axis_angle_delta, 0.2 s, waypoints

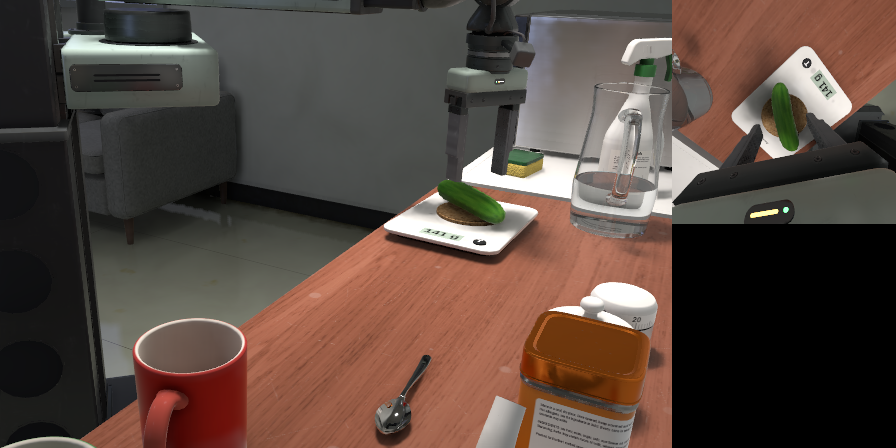R 488 -371 891, -1 0 -100, -97 -23 1, 75. Camera 11 -1204 1141, 28 90 -34, 96 -29 3

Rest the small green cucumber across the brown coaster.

position: 0.0 0.0 2.8
